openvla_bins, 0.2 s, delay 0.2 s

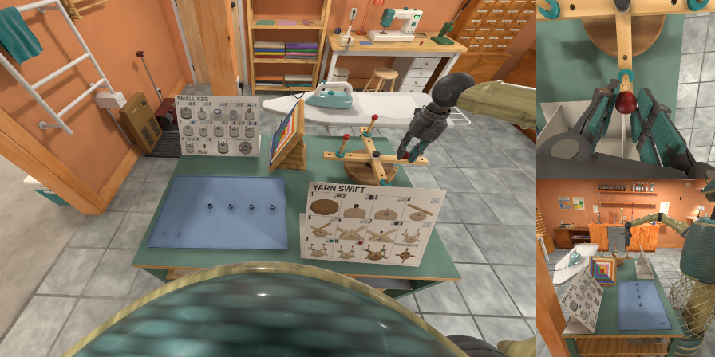R 495 -90 721, 0 64 77, 92 31 -26, 27. Base. Head 3 50. Camera 1565, 0 -64 -77

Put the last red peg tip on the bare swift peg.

128 130 131 128 128 128 3 128 128 128 128 128
